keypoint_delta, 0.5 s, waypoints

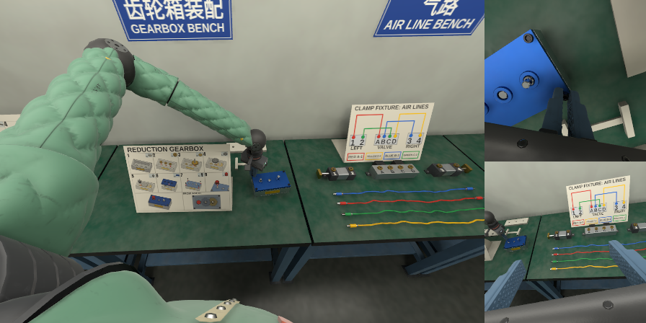R 656 228 108, -17 50 85, 98 -1 20, 110. L 49 712 579, 0 100 0, -83 0 56, 8. Base. Head 16 47. Camera 1602, 0 73 68, 100 0 0

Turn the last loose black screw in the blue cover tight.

R500501500499500499499500499 L500500500488500509513500491 B500500500
